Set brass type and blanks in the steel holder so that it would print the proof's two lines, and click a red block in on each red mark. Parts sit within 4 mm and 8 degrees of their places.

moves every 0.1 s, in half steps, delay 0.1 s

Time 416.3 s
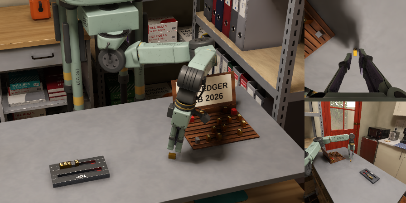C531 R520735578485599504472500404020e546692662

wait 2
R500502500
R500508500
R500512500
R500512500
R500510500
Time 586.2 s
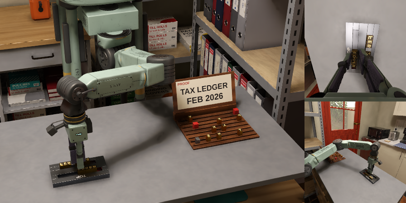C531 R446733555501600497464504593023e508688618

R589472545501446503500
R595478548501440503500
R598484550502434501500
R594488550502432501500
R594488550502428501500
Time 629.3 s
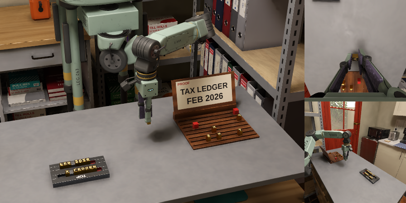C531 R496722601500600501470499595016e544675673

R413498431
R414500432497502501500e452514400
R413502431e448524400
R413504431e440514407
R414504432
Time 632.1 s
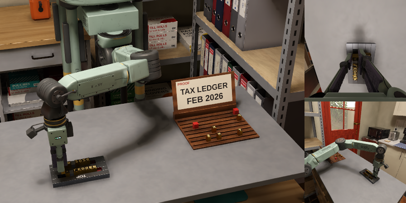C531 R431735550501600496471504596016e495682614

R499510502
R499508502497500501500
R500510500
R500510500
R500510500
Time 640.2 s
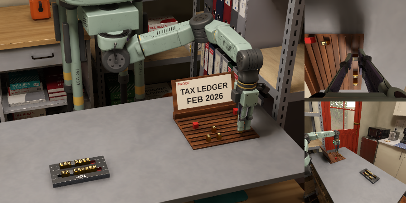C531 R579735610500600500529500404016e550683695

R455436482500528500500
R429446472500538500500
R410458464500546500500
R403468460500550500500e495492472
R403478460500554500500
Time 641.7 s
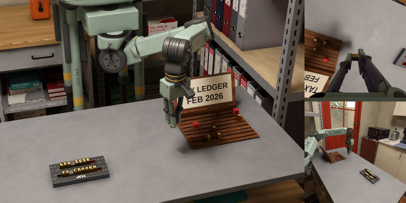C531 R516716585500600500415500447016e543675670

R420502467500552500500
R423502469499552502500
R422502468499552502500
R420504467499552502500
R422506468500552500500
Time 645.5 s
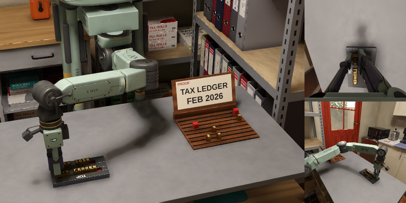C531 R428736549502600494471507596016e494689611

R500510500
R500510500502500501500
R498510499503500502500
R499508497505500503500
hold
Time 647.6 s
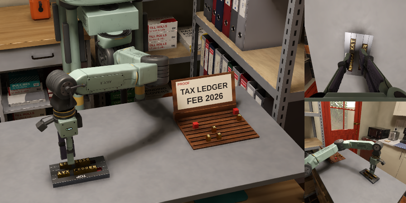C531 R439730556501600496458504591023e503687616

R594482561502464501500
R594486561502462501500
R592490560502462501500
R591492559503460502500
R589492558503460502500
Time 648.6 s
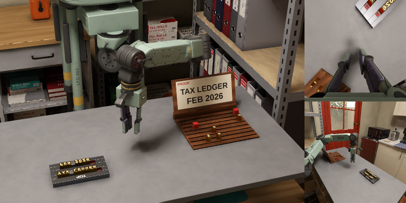C531 R484724586500600498411501546023e541685654

R585500557502462501500
R587502557502462501500
R590504557503462499500e518486599
R592504560503462499500e510476606
R592506560502462501500e505486601
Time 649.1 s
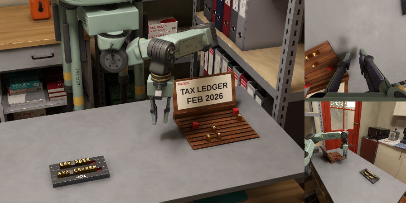C531 R507725601500600499401500512023e549684679

R592510560500464500500e506508592
R591514559501468498500e504516584
R585520557503472499500e499514575
R572524547502476501500e498516561
R551530531501482498500
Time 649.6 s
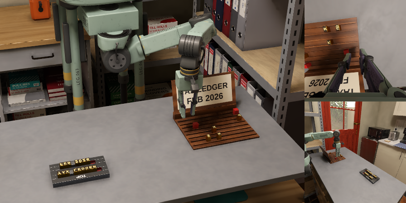C531 R533728618499600500402499479023e550685704

R531532519501488498500
R511530509
R503522502
hold
R498504499
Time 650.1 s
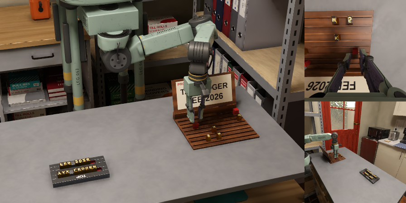C531 R539735622500600500404500472023e550689710

hold
R500500500
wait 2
R500502500
R501506498500498500500
R501510498
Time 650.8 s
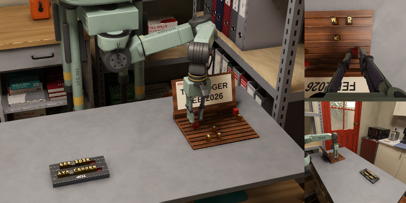C531 R539736622500600500404500472023e550689710

R501512498
R500512500
R500512500
R500510500
R500510500
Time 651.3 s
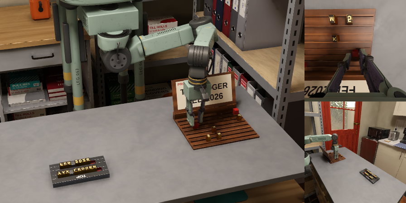C531 R539739622500600500404500471023e550691710

R499510502
R500508500
R500504500
hold
R500500500500500500486
hold
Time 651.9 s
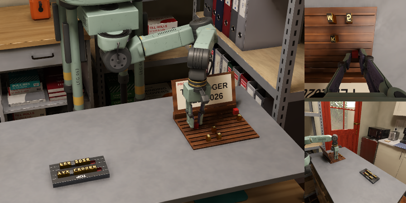C531 R539741622500600500404500471023e551692710

hold
hold
hold
hold
hold
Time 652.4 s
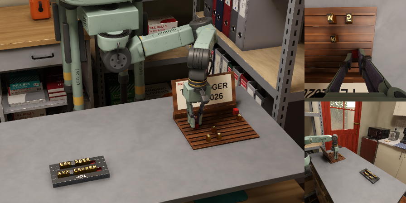C531 R539741622500600500404500471016e551692710

hold
R500482500
R498464499
R493450496500504500500
R484450487500510500500
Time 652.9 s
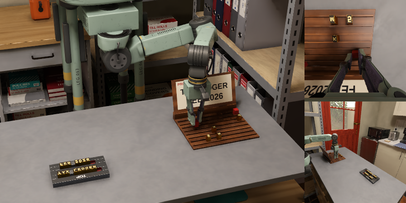C531 R539737622500600500404500471016e550690710

R462456470500520500500
R443466455500528500500
R433476447500532500500
R431482443500536500500
R431488443500538500500
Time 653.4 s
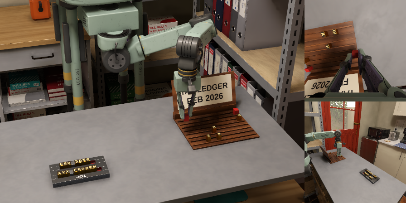C531 R528726613500600500400500490016e550684698

R432490446499538502500
R439492450499536502500
R440494451500538500500
R441496454500538500500
R441498454497536501500
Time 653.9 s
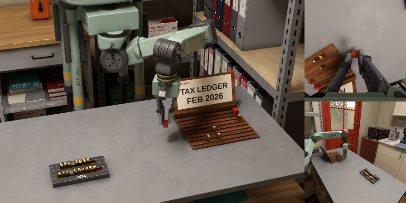C531 R511724599500600501403500525016e548682678

R441498454497536501500
R443498455500536500500
R441500454500538500500
R440502451500538500500
R440502451500538500500
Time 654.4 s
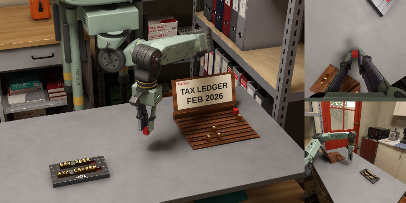C531 R497723588500600501415500553016e543682660

R440502451497538501500
R437504449497538501500
R437506449500536500500
R433510447500536500500
R432512446497536501500
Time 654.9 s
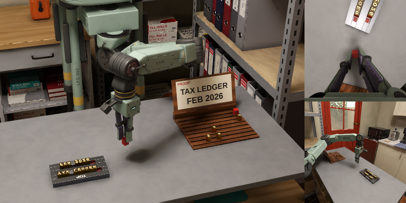C531 R479724573500600501442500581016e532683642

R435516448497534501500
R441520454500528500500
R452526462500522500500
R469526474497516501500
R486522488
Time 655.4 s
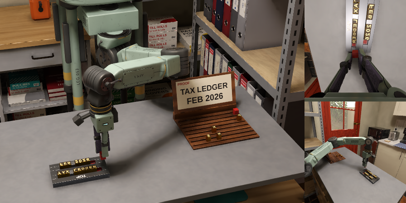C531 R462729560501600501467499594016e519686627

R496518495500504500500
R500510500
R499504502
hold
hold
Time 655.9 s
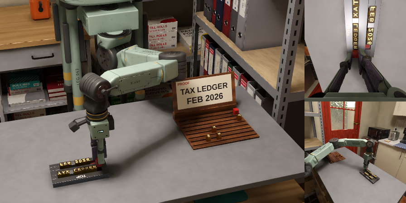C531 R460733558500600500471500596016e518688625

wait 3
R500502500497500501500
R500504500496500500500
R501508503494500499500
R501510503495500497500
R501510503495500497500
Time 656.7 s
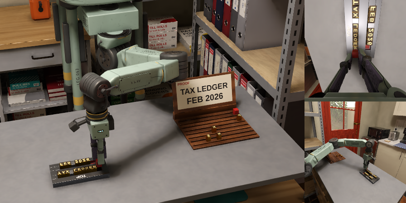C531 R460734558501600498471502596016e519688626

R499510502494500499500
R497510501
R498510499498500499500e503512499
R498510499
R498512499
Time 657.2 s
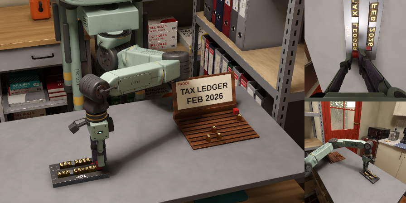C531 R460737559502600494471507596016e521690627

R500510500
R500510500503500502500
R501510498
R500510500504500500500
R500506500
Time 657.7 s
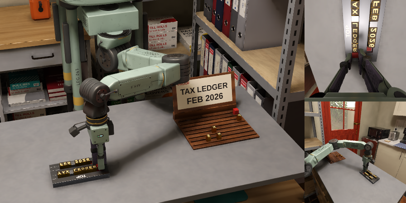C531 R460739558502600495471505596016e521692626

R500506500502500501500
hold
hold
R501508498504500500500
R501512498508500502500
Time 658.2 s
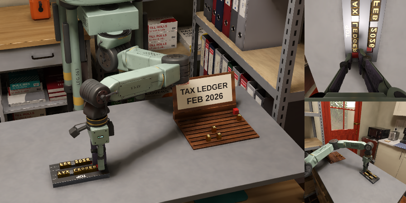C531 R460739558501600496471504596016e520692626

R501516498
R501520498
R500522500
R500524500
hold
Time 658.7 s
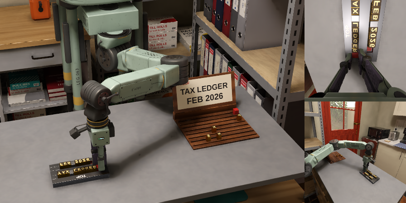C531 R460740558500600499471501596016e520693625

R500522500
hold
hold
R501516498
R500510500
R500506500
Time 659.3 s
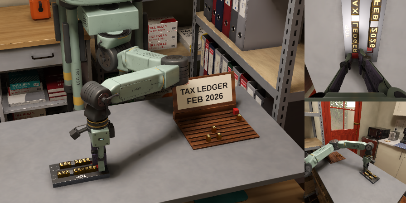C531 R460740558500600499471501596016e520693625

R500500500
R500498500
R500496500
hold
hold
hold
R500500500
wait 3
R500500500500500500510
R500500500500500500507
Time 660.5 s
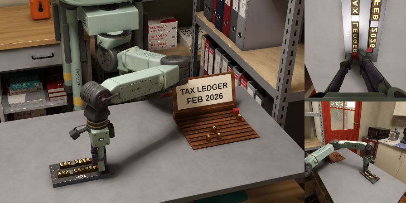C531 R460740558500600500471500596016e520693625

hold
hold
hold
hold
R502480501500498500500
R507460504500494500500
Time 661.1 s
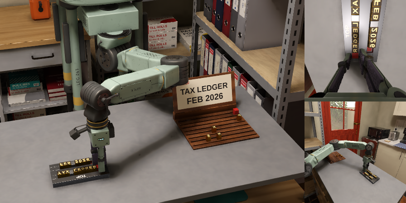C531 R460740558500600500471500596023e520693625

R524456518500482500500
R548464533500470500500
R569470550502458501500
R582474559502448501500
R588478565500440500500
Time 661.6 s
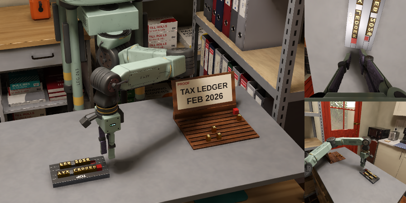C531 R469731565500600500452500588023e526687633

R589482566501434498500
R589486566502432501500
R589490566502430501500
R590492564502428501500
R589492563503426499500
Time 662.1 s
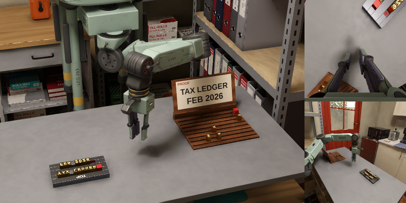C531 R493726582500600499411500546023e541683657

R585494561503428499500
R582494562501428498500
R581496561500430500500
R580496558500430500500e509494583
R583498560502428501500
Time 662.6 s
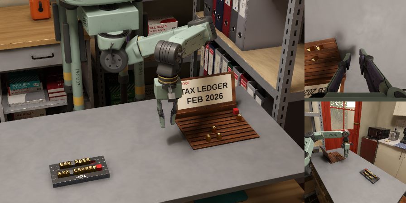C531 R515724599500600499402500480023e547679682

R583498560502428501500
R583500560501428498500
R585500561501428498500
R585502561500430500500
R586504564500430500500
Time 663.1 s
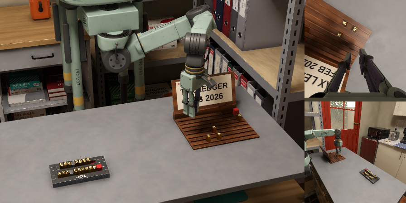C531 R538724615500600500436500423023e547676704

R591506567500430500500
R589508566503432499500
R589510566503436499500
R587512562501442498500
R583518560500448500500
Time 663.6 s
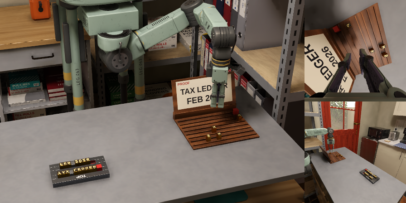C531 R561726632500600500493500400023e543675720

R569524550500458500500
R549530536501468498500
R530532521501480498500
R513530510501490498500
R503522502
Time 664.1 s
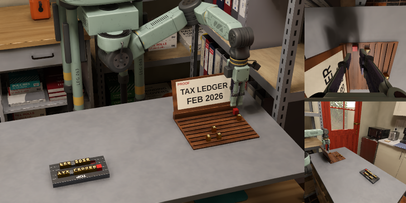C531 R577732644500600500529500404023e541677727

R498512499
hold
hold
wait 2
R500502500
R502506501500502500500
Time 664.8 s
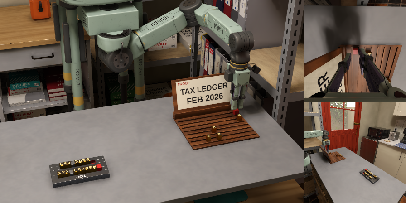C531 R578735644500600500530500405023e541678727

R502510501
R500512500
R498512499
R500510500
R500510500
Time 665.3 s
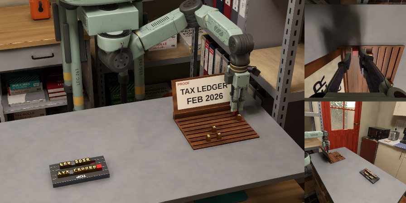C531 R578738644500600500529500404023e542679727

R500512500
R500510500
R500508500
hold
hold
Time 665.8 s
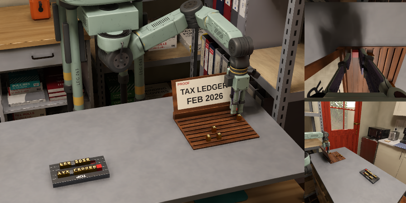C531 R578740644500600500529500404023e542680727

R500500500500500500486
hold
hold
hold
hold
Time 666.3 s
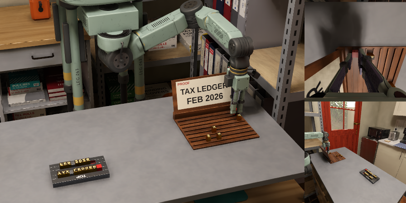C531 R578741644500600500529500404017e542681727

hold
hold
hold
R500482500
R498464499500502500500
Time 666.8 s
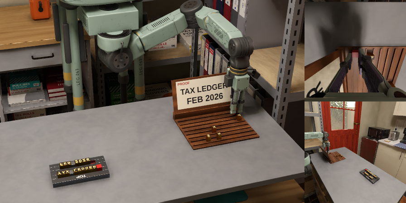C531 R578740644500600500529500404016e542681727

R493452496500506500500
R483448489500512500500
R462456474500524500500e500490488
R437466461500538500500
R420476451500548500500
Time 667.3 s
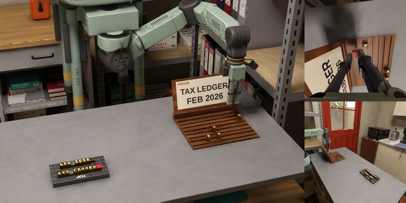C531 R572728640500600500516500401016e541676726

R413480447499554502500
R412484444501560503500
R408488442501566503500
R410492443500566500500
R408492444500568500500
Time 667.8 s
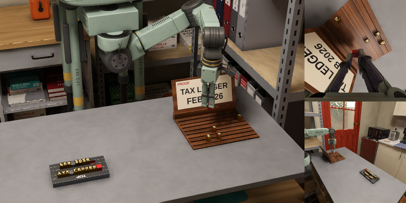C531 R548724626500600500462500407016e544675717

R411492446499568502500
R414496445499568502500
R417496447499568502500
R416498449500570500500
R416498449500568500500
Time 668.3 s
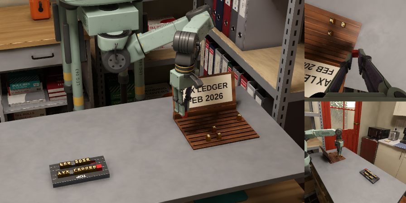C531 R525722611500600500415500448016e547676700

R415498446499568502500
R417500447499568502500
R419500448499568502500
R416502449499570502500
R415504448500568500500
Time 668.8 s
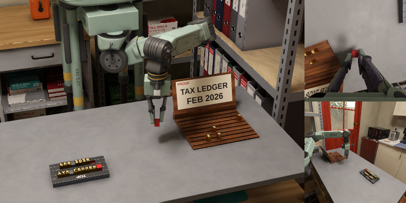C531 R503722597500600500400500510016e546678677

R414504445498568499500
R412504444497568501500
R409506445499566502500
R409510445499564502500
R410512443499562502500
